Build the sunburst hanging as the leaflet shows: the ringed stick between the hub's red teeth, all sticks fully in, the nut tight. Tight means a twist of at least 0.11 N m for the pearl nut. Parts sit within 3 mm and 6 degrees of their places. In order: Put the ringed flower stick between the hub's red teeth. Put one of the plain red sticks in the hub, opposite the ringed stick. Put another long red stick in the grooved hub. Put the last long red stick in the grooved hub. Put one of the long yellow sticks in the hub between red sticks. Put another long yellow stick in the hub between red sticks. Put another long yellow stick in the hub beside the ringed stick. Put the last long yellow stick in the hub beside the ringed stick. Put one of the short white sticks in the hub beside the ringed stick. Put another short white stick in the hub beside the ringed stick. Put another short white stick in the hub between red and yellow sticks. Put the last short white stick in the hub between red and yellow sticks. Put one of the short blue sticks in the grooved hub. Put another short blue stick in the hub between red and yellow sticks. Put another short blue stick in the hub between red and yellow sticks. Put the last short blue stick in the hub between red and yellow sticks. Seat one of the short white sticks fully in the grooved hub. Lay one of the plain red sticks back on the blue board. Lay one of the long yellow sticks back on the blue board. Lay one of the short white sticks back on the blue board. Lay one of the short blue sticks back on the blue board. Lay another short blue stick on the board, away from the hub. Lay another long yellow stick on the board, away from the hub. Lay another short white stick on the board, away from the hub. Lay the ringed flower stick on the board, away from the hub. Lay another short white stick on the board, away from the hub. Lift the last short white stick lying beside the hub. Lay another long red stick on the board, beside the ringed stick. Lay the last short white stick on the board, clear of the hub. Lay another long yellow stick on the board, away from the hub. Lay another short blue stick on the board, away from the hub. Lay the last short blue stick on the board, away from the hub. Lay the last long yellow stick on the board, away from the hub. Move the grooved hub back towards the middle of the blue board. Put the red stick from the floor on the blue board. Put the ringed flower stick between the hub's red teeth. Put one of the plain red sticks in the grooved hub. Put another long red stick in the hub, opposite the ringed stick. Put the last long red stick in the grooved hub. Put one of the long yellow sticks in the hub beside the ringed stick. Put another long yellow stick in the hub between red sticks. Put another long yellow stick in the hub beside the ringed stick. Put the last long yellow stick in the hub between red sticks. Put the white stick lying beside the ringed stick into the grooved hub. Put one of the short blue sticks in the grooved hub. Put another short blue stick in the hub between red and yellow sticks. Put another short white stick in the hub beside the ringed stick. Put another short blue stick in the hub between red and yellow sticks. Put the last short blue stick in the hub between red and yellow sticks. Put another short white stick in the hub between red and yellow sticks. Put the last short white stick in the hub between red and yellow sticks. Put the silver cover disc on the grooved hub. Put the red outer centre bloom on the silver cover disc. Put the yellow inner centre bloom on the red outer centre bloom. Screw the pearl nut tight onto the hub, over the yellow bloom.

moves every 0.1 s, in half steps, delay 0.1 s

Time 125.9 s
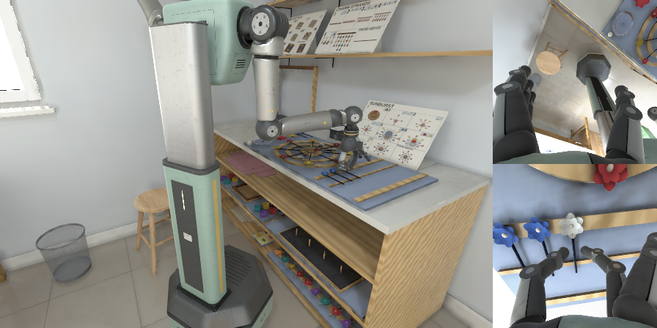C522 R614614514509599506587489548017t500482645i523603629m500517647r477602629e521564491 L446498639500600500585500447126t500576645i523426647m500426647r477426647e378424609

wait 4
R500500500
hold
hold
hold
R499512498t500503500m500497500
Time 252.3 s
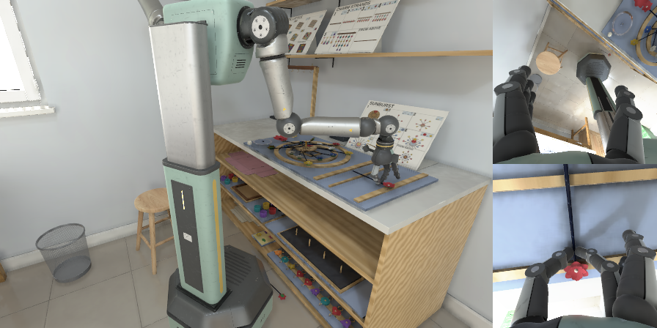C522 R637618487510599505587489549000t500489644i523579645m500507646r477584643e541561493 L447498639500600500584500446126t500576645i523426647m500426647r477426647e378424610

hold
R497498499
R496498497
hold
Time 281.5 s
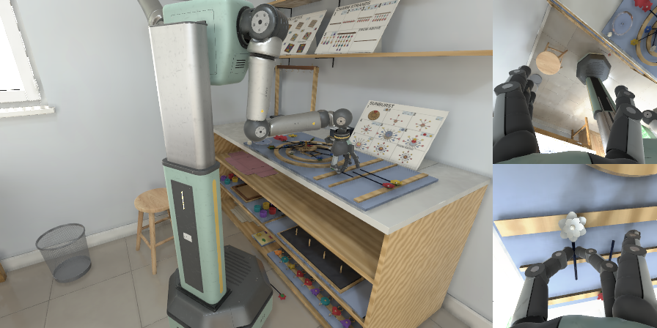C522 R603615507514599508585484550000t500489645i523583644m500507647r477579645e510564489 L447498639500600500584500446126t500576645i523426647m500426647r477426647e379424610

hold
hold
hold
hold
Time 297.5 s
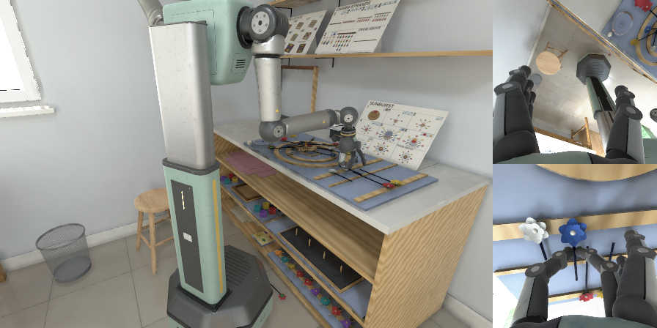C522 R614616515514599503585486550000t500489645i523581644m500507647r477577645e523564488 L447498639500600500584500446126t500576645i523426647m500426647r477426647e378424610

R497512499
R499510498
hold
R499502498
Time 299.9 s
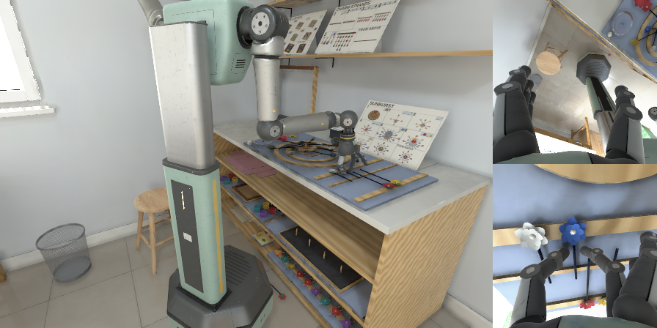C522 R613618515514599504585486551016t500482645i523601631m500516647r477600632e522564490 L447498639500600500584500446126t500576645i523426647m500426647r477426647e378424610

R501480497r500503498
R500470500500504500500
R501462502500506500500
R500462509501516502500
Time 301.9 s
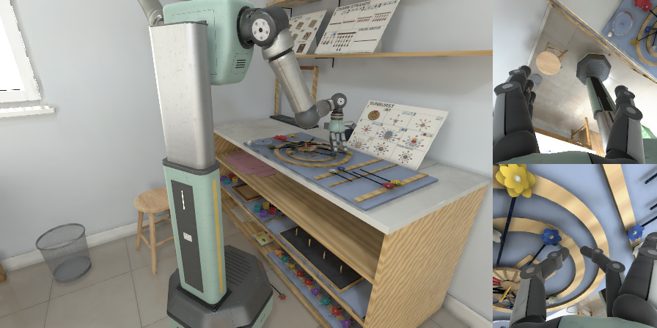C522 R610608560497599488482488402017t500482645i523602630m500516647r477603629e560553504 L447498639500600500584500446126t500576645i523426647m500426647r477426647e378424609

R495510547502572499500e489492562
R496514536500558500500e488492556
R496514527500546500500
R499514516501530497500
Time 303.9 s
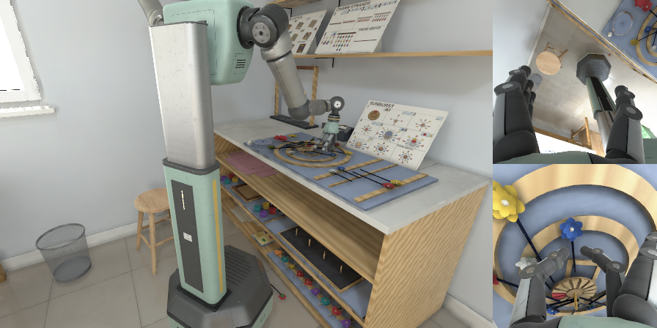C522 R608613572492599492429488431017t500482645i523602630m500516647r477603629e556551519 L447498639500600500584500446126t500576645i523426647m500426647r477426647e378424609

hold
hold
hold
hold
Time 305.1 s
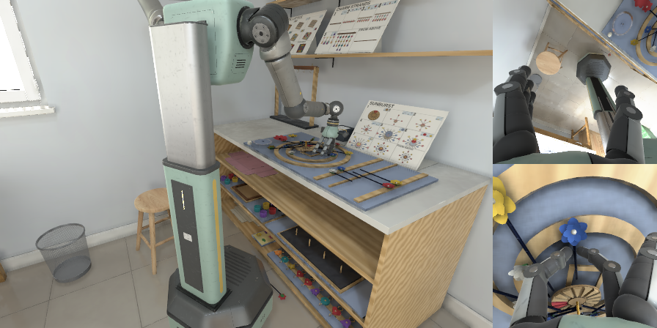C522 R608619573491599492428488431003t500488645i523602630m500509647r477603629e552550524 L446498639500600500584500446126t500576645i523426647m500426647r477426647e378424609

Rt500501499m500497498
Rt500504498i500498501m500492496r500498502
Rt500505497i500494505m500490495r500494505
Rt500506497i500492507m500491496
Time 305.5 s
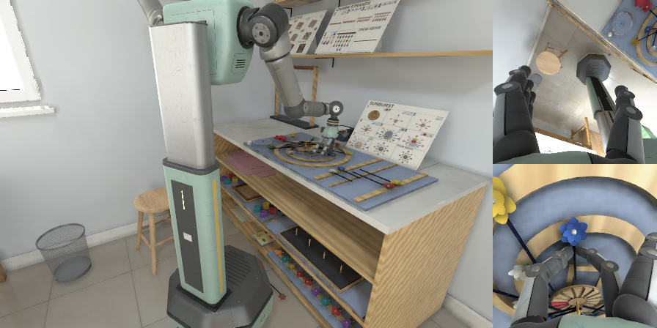C522 R608619573491599492428488431001t500489645i523598633m500507646r477601631e552550524 L447498639500600500584500446126t500576645i523426647m500426647r477426647e378424609

Rt500507498i500493505m500491496r500494505
Rt500506498i500495503r500494505
Ri500496503r500494505
Ri500494504m500490496r500493505
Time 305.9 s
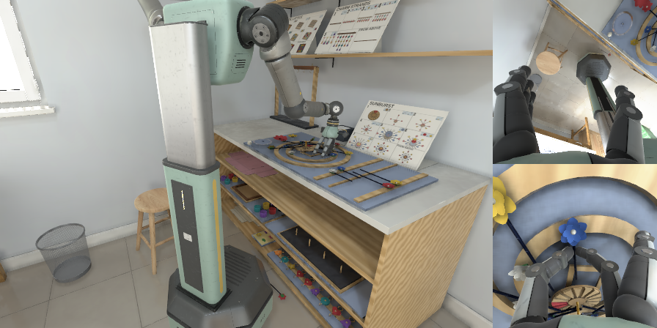C522 R608619573491599492428488431000t500489645i523591639m500507646r477594637e552550524 L447498639500600500584500446126t500576645i523426647m500426647r477426647e378424609

hold
Ri500497502
Ri500499501r500497502
hold
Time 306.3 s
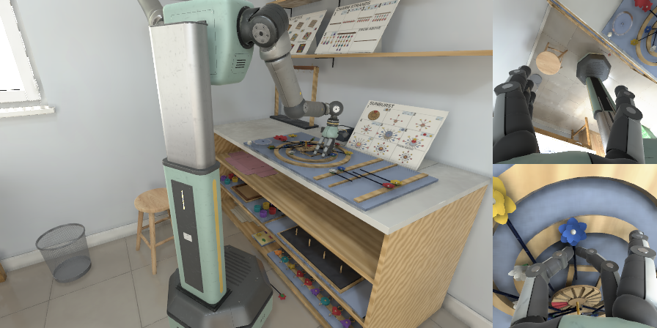C522 R608619573491599492428488431000t500489645i523587642m500507646r477589640e552550524 L447498639500600500584500446126t500576645i523426647m500426647r477426647e378424609

Ri500501500
Ri500502499
hold
hold
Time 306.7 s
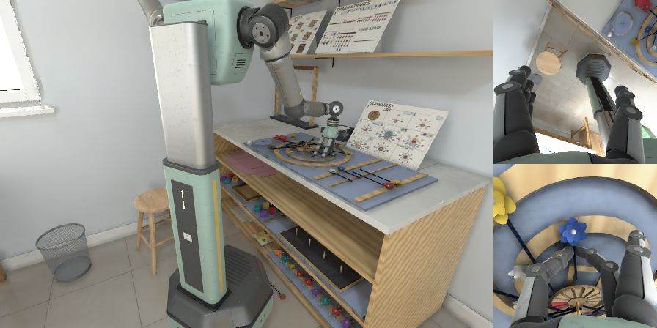C522 R608619573492599492428488431000t500489645i523587641m500507646r477587641e552550524 L447498639500600500584500446126t500576645i523426647m500426647r477426647e378424609

hold
hold
hold
hold
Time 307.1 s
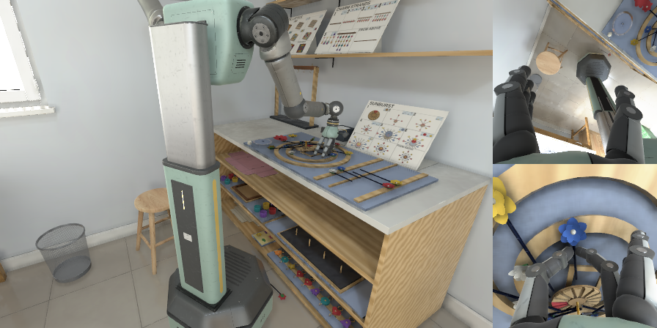C522 R608619573492599492428488431000t500489645i523589640m500507646r477587641e552550524 L447498639500600500584500446126t500576645i523426647m500426647r477426647e378424609

hold
hold
R501490497
R501480497
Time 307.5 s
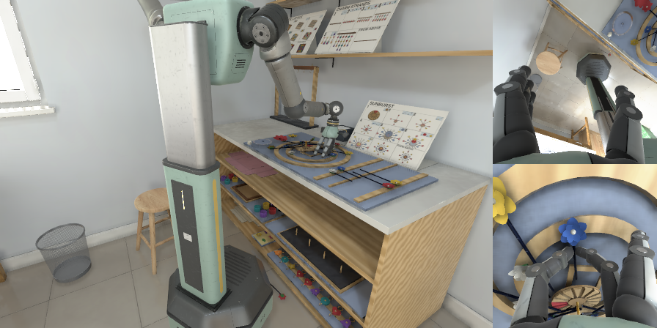C522 R608618573492599492428488431000t500489645i523589640m500507647r477587641e552550524 L446498639500600500584500446126t500576645i523426647m500426647r477426647e378424609

R501470497
R501464497500498500500
R501462493500492500500e517502471
R503466487501484502500e512506467
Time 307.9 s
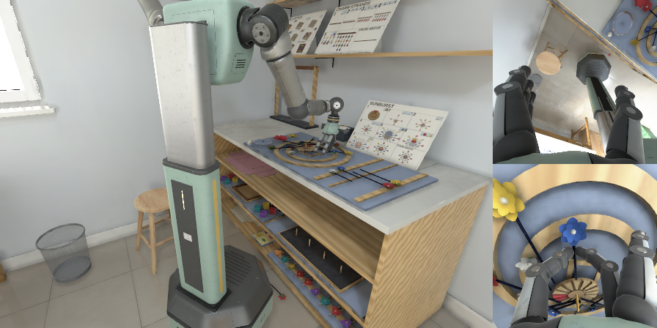C522 R609612572492599492429489430000t500489645i523589640m500507647r477587641e557551518 L447498639500600500584500446126t500576645i523426647m500426647r477426647e378424609

R504476478501470502500e511506469
R508482471501458502500
R512492462501444502500
R514496457502432504500
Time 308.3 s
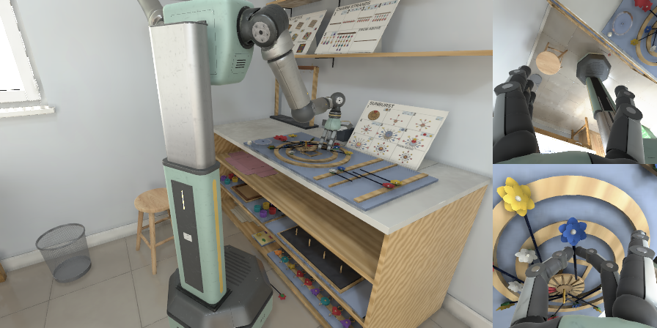C522 R610607568494599490450488414000t500489645i523589640m500507647r477587641e558552510 L447498639500600500584500446126t500576645i523426647m500426647r477426647e378424609

R515498450502424504500
R516498444501416502500
R516500444501414502500
R516500444499414503500
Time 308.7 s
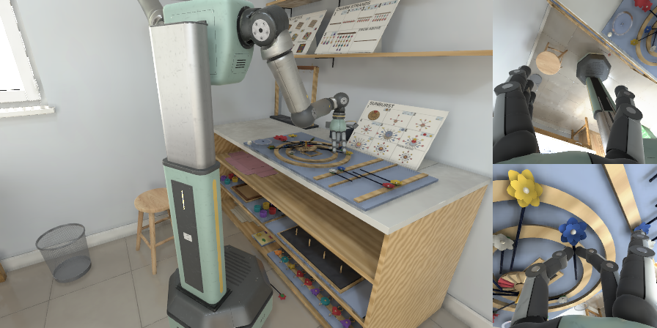C522 R614607555499599488516488402000t500489645i523589640m500507647r477587641e555556500 L447498639500600500584500446126t500576645i523426647m500426647r477426647e378424609

R516500444499414503500
R516498444498414501500
R516498444498412501500
R515500445498414501500
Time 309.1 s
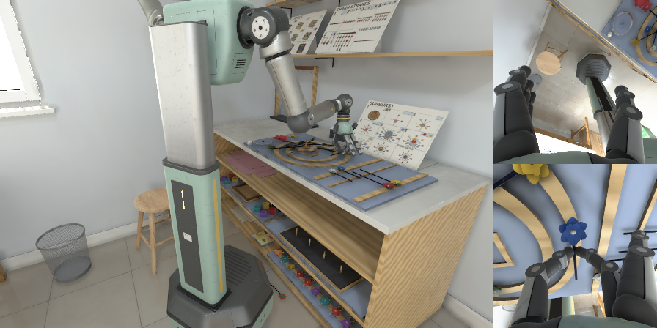C522 R618607545506599488567487427000t500489645i523589640m500507647r477587641e549559491 L447498639500600500584500446126t500576645i523426647m500426647r477426647e378424609

R514500444498414501500
R516498443500414500500
R516498444500416500500
R516502447497418499500
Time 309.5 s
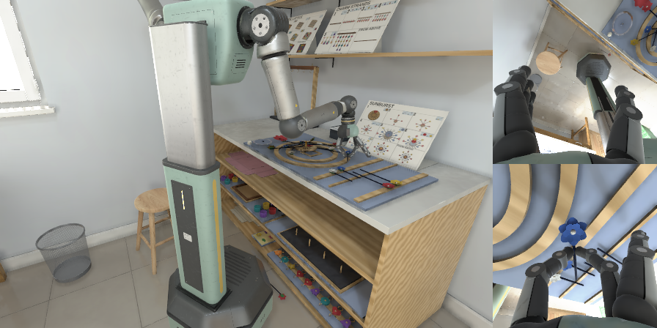C522 R622607532512599494599487491000t500489645i523589640m500507647r477587641e539562487 L447498639500600500584500446126t500576645i523426647m500426647r477426647e378424609

R514508452497426499500
R512516458499436498500
R510522466499448498500
R505526475500462500500
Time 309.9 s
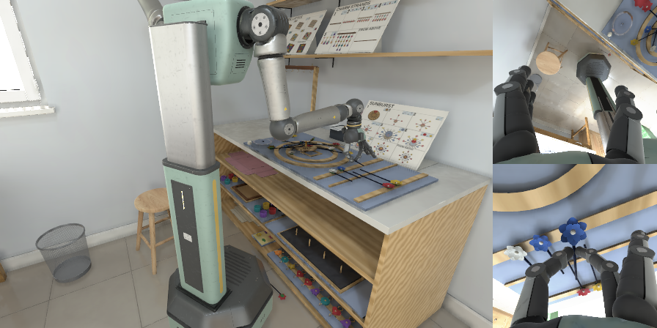C522 R624610523515599499592486535000t500489645i523589640m500507647r477587641e532563489 L447498639500600500584500446126t500576645i523426647m500426647r477426647e378424610

R503522483500476500500
R502514490500488500500
R502506495
hold
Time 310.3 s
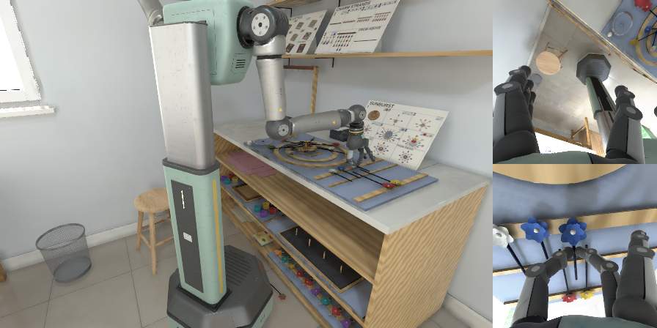C522 R625614521515599501586486550000t500489645i523589640m500507647r477587641e531563491 L447498639500600500584500446126t500576645i523426647m500426647r477426647e378424610

hold
hold
R499500498500498500500
hold
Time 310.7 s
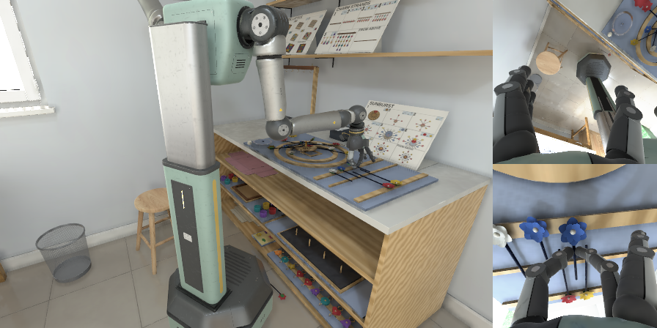C522 R625614521515599501586486550000t500489645i523589640m500507647r477587641e531563490 L447498639500600500584500446126t500576645i523426647m500426647r477426647e378424610

R499498498
R499498498
hold
hold
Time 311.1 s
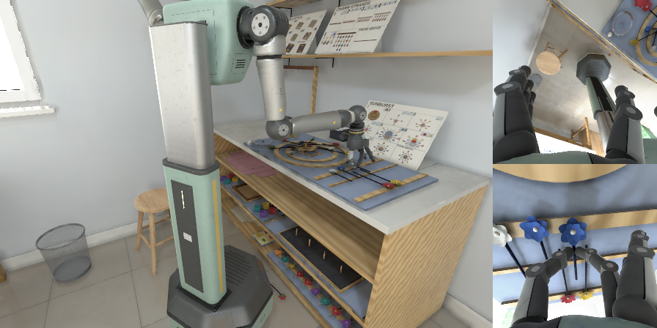C522 R625614521515599501585486551000t500489645i523589640m500507647r477587641e531563491 L447498639500600500584500446126t500576645i523426647m500426647r477426647e378424610

hold
hold
hold
hold
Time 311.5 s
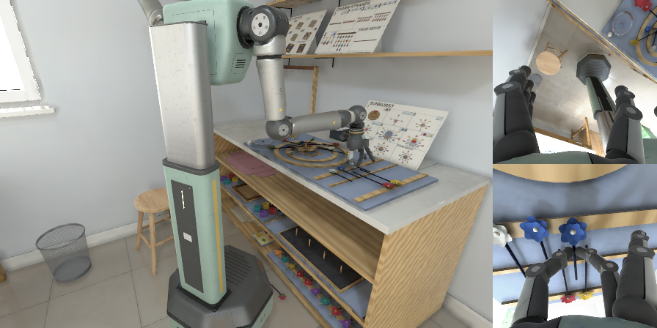C522 R625614521515599501585487551000t500489645i523589640m500507647r477587641e531563490 L447498639500600500584500446126t500576645i523426647m500426647r477426647e378424610

hold
hold
hold
hold
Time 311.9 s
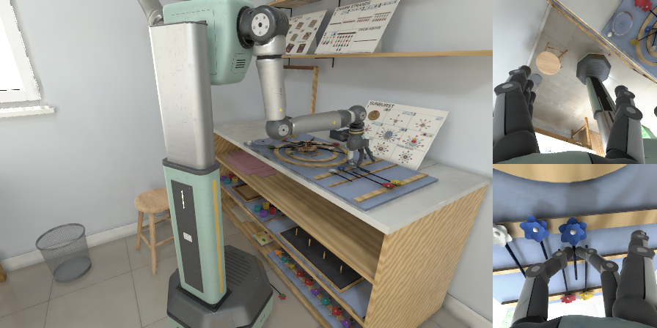C522 R625614521515599501585487551000t500489645i523589640m500507647r477587641e531563490 L447498639500600500584500446126t500576645i523426647m500426647r477426647e378424610

R497506499503500501500
R496514500505498502500
R496516500
R497514499
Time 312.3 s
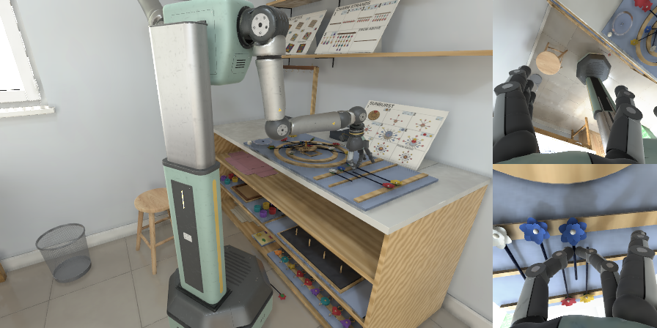C522 R625616521514599503585486551000t500489645i523589640m500507647r477587641e529563492 L447498639500600500584500446126t500576645i523426647m500426647r477426647e378424610

R499508498
R501504497
hold
R499500498
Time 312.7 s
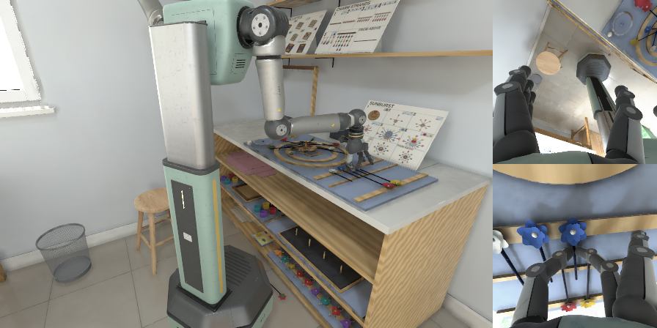C522 R625618521514599503585486551000t500489645i523589640m500507647r477587641e529563492 L447498639500600500584500446126t500576645i523426647m500426647r477426647e378424610

hold
hold
hold
hold
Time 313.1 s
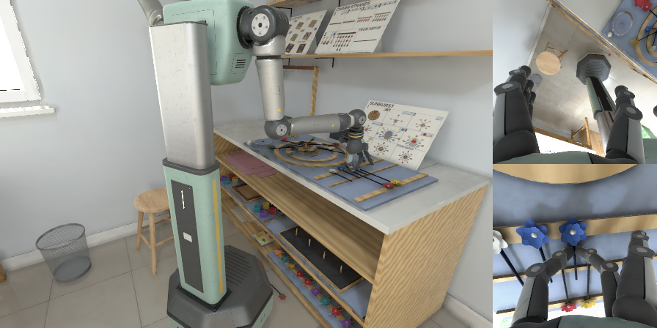C522 R625618521514599503585486551000t500489645i523589640m500507647r477587641e529563492 L447498639500600500584500446126t500576645i523426647m500426647r477426647e378424610

R497498499
hold
hold
R499500498
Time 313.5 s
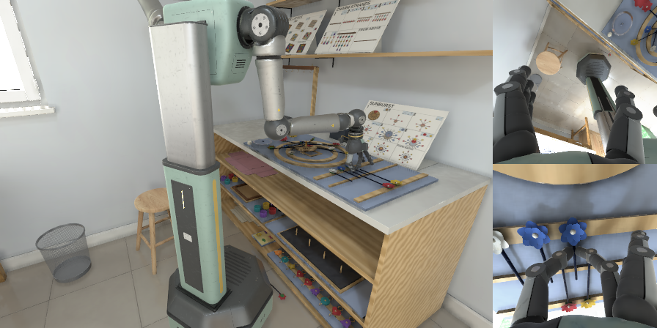C522 R624618521514599503585486551000t500489645i523589640m500507647r477587641e529563492 L447498639500600500584500446126t500576645i523426647m500426647r477426647e378424610

hold
hold
hold
Rt500504498m500492496
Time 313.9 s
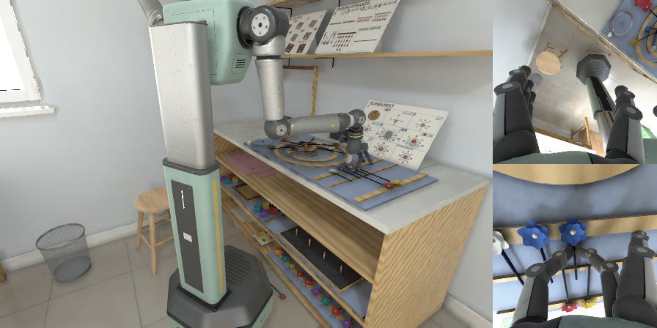C522 R624618521514599503585486551000t500489645i523589640m500507647r477587641e529563492 L447498639500600500584500446126t500576645i523426647m500426647r477426647e378424610

Rt500501499m500497499
Rt500499500m500501500
hold
Rt500499500m500501500
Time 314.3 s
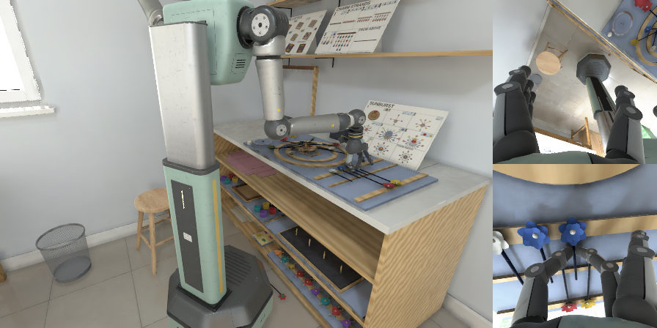C522 R624618521514599503585486551003t500488645i523589640m500508647r477587641e529563492 L447498639500600500584500446126t500576645i523426647m500426647r477426647e378424610

Rt500499500m500501500
Rt500497500m500503500
Rt500493500i500505497m500507500r500505497
Rt500494500i500507495r500508494
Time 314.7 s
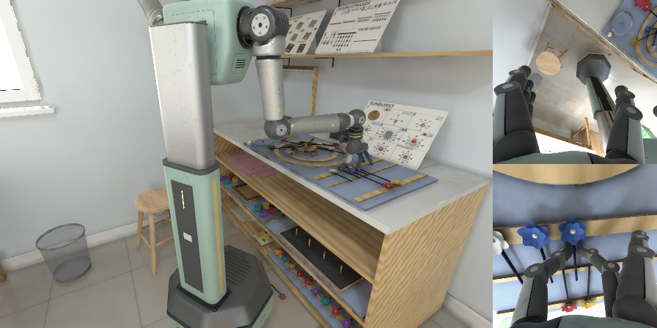C522 R624618521514599503585486551006t500486645i523589640m500510647r477587641e529563492 L447498639500600500584500446126t500576645i523426647m500426647r477426647e378424610

Rt500496500i500509493
Ri500506495r500508494
Rr500509493
R499496498i500504497r500508494
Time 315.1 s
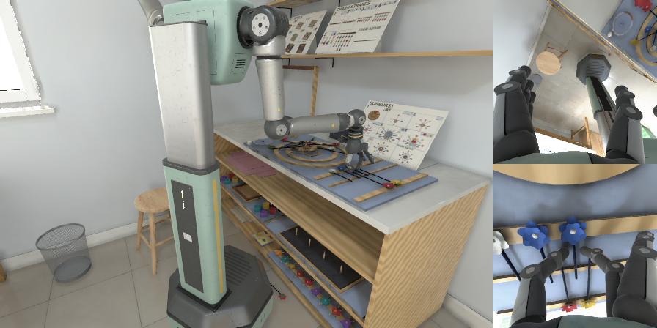C522 R624618521514599503585486551017t500482645i523594636m500516647r477598633e529563492 L447498639500600500584500446126t500576645i523426647m500426647r477426647e378424610

R499488498i500505496
R500478500
R501468506500498500500i500504497r500502498
R501462520501496502500i500504497
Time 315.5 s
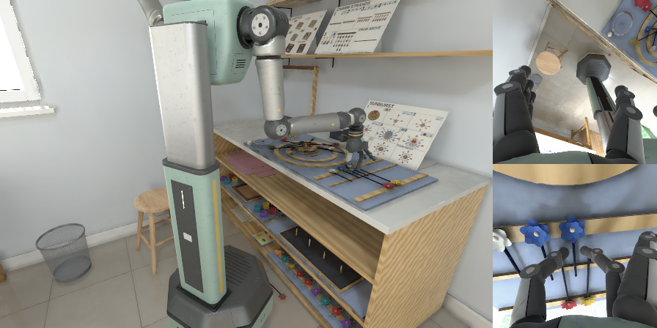C522 R624615521514599503585486551017t500482645i523597634m500516647r477601631e529563493 L447498639500600500584500446126t500576645i523426647m500426647r477426647e378424610

R505462554501490502500i500504496
R506468587501482502500i500503497r500503497
R508482608502478504500i500504497
R510492621503476505500i500503498
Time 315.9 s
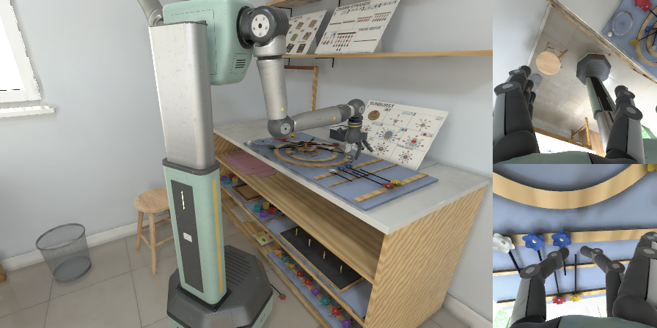C522 R625608535513599505579487559017t500482645i523599633m500516647r477601631e536562498 L447498639500600500584500446126t500576645i523426647m500426647r477426647e378424610

R509502623503476505500i500504496
R508508622504476503500i500501499
R507510615503476501500i500502498
R507512602501478502500
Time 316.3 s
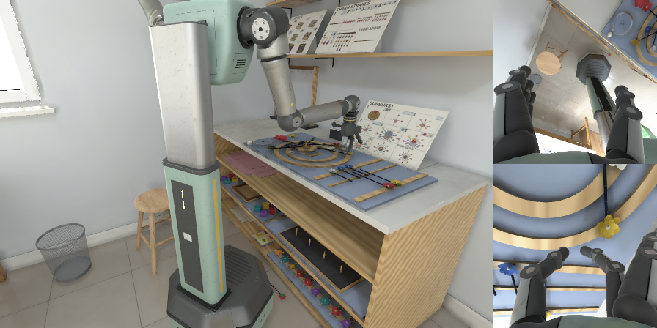C522 R628609566508599508566489574017t500482645i523600631m500516647r477601631e547557511 L447498639500600500584500446126t500576645i523426647m500426647r477426647e378424609

R504512570501486502500
R501512538503492501500
R500508513
hold
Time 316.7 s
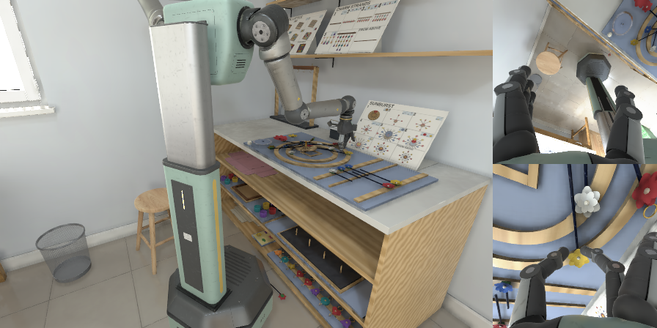C522 R629612576506599509560489579017t500482645i523601631m500516647r477601631e552553517 L447498639500600500584500446126t500576645i523426647m500426647r477426647e378424609

hold
R499498498
hold
hold
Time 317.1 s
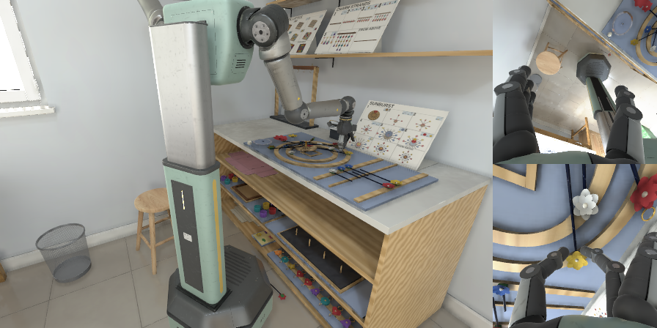C522 R629612576506599509560489579017t500482645i523601631m500516647r477601631e552554517 L447498639500600500584500446126t500576645i523426647m500426647r477426647e378424609

hold
hold
hold
hold
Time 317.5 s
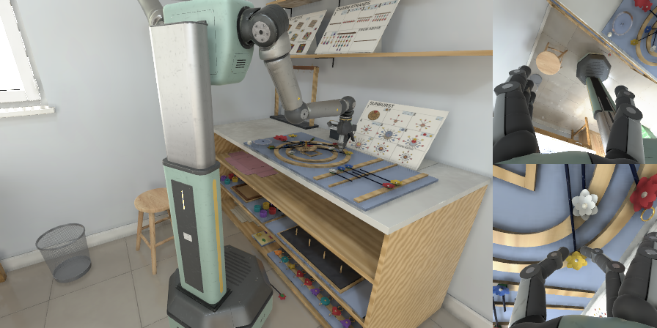C522 R629612577506599509560489579017t500482645i523601631m500516647r477601631e552554517 L447498639500600500584500446126t500576645i523426647m500426647r477426647e378424609

R499498498
hold
hold
hold
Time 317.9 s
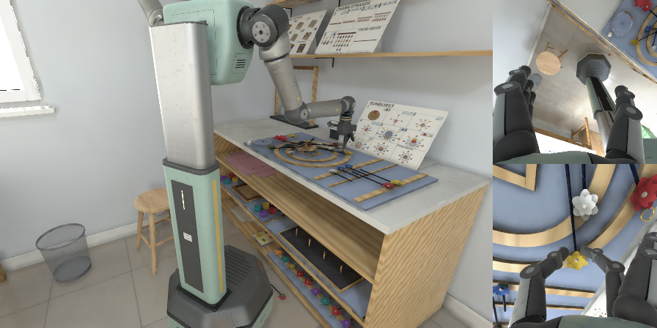C522 R629612577506599509561489579017t500482645i523601631m500516647r477601631e552554517 L447498639500600500584500446126t500576645i523426647m500426647r477426647e378424609

hold
hold
hold
hold
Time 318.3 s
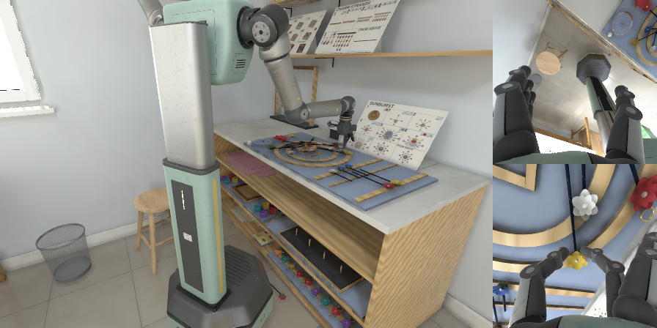C522 R629612577506599509561489579017t500482645i523601631m500516647r477601631e552554517 L447498639500600500584500446126t500576645i523426647m500426647r477426647e378424609

R502514499t500501500i500502498m500498500r500502498
R503526501500498500500t500504500m500495500
R502526499t500505500m500494500
R502522499t500505500i500502498m500494500
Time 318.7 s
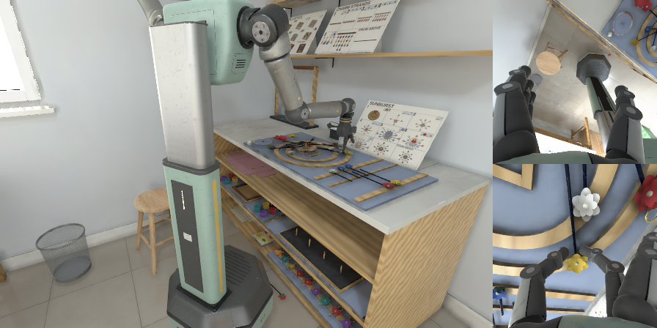C522 R629616577506599509560489579013t500483645i523601631m500514647r477600631e553553517 L447498639500600500584500446126t500576645i523426647m500426647r477426647e378424609

R499512498t500505500m500494500
Rt500505500m500494500
Rt500505500m500495500
Rt500501499m500497498
